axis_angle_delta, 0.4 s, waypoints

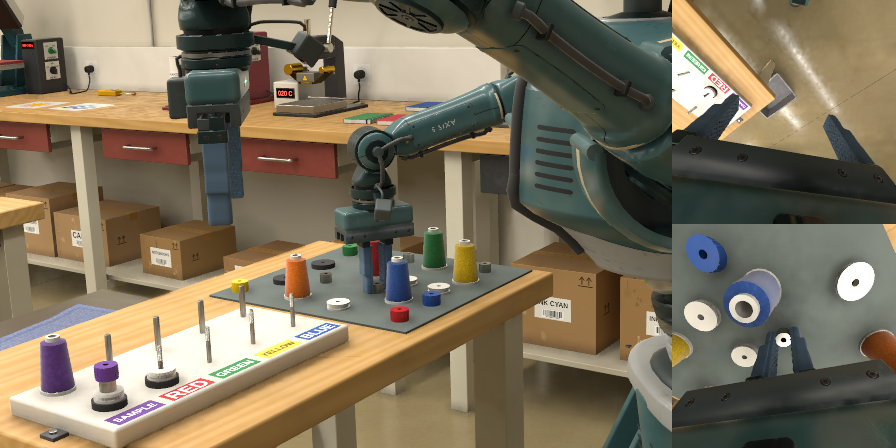R 296 -490 14, 0 0 -100, 93 36 0, 17. L 448 130 280, 0 0 -100, 0 100 0, 110. Base. Camera 339 1143 479, 1 -98 -22, -100 0 -5

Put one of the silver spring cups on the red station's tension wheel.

right position: 1.0 1.6 6.9; rotation: 0.25 -0.97 -0.02 0.1; gripper: 0.0
left position: 0.0 0.0 0.0
base: 0.0 0.0 0.0
